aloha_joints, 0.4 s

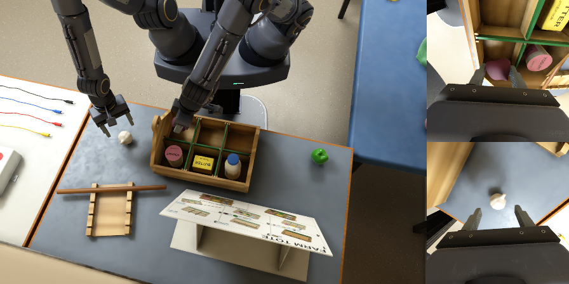R joints 15 27 -17 126 -16 15 -49, 337 -337 892, 9 6 -99, 55 -84 0, 75. L joints -47 56 -7 110 24 19 99, 319 -132 908, -6 -33 -94, 98 -18 0, 53. Torso joints 590. Base. Camera 860 35 1892, -43 -5 -90, -5 100 -3
[-0.817, 0.969, -0.124, 1.919, 0.424, 0.333, 1.732, 0.48, 0.269, 0.478, -0.298, 2.200, -0.276, 0.262, -0.856, 0.68, 0.590, 0.000, 0.000, 0.000]

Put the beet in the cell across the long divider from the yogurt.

[-0.799, 0.998, -0.112, 1.920, 0.432, 0.299, 1.722, 0.46, 0.269, 0.478, -0.298, 2.200, -0.276, 0.262, -0.856, 0.68, 0.590, 0.000, 0.000, 0.000]
